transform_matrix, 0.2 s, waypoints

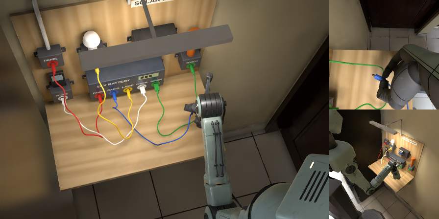R 513 -244 1033, 63 16 -76, -58 -54 -61, 0, tips 22 42 129, 24 67 131, 8 54 76, -13 51 67. Base. Camera 134 317 2405, 29 -32 -90, -64 -76 7
matrix: 0.507 -0.583 0.635 0.513 -0.826 -0.540 0.163 -0.244 0.248 -0.607 -0.755 1.033; gripper: 0.000; thumb: 0.022 0.042 0.129; index: 0.024 0.067 0.131; middle: 0.008 0.054 0.076; ring: -0.013 0.051 0.067
base: 0.000 0.000 0.000

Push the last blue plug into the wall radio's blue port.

matrix: 0.529 -0.459 0.714 0.545 -0.828 -0.463 0.316 -0.227 0.186 -0.758 -0.625 1.057; thumb: 0.024 0.053 0.124; index: 0.026 0.058 0.125
